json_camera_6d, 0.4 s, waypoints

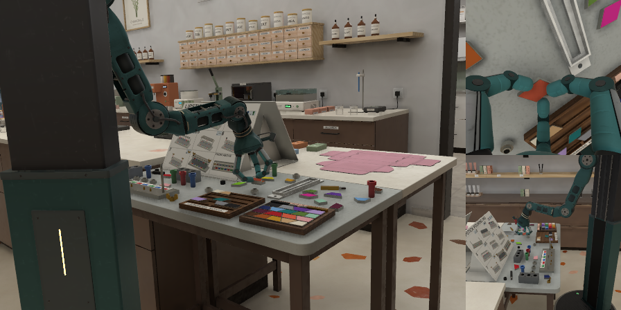R 81 80 1337, 29 96 -2, -19 4 -98, 24, tips 0 -25 137, 12 7 132, -20 11 137. Base. Camera 362, -5 -98 -18
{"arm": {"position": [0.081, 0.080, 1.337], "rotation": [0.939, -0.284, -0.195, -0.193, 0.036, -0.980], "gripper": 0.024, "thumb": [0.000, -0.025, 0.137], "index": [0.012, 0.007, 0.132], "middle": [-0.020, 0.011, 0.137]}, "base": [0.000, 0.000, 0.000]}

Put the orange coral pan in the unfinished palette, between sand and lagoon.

{"arm": {"position": [0.013, 0.092, 1.273], "rotation": [0.940, -0.287, -0.183, -0.183, 0.030, -0.983], "gripper": 0.010, "thumb": [0.000, -0.018, 0.133], "index": [0.012, 0.007, 0.132], "middle": [-0.011, 0.007, 0.132]}, "base": [0.000, 0.000, 0.000]}
